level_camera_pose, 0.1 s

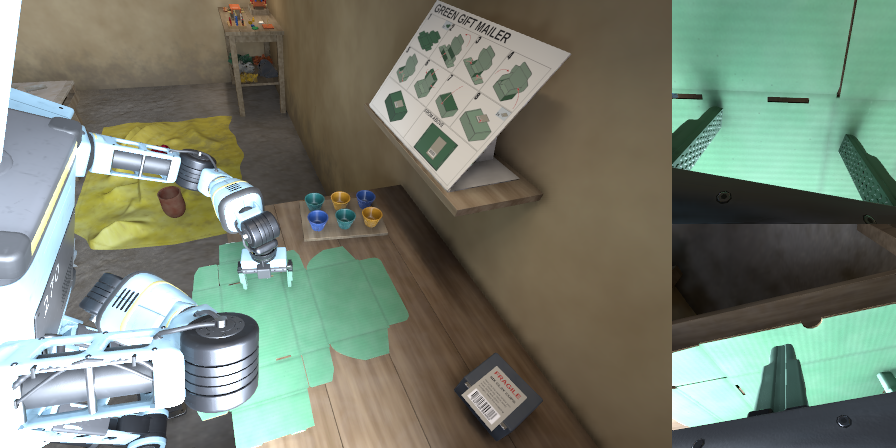R -298 723 362, 37 92 12, -32 0 95, 0. L -143 758 543, 0 100 -1, 99 0 11, 109. Base. Camera 1553, 4 69 72, 100 -6 0
R426681340537592512468500595000 L464689386500600499599500511109 B500500500

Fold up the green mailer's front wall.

R426681341537592512468500595000 L466693388499600499599501511110 B487500500
